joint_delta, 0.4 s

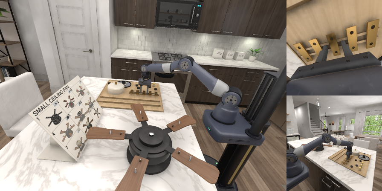R joints 29 70 32 0 78 -119, 635 -311 30, 0 1 -100, 100 1 0, 46. Torso joints 560. Base. Camera 639 844 614, 0 -88 -47, -100 -4 7

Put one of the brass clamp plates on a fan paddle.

R499501498500502501472 B500500500
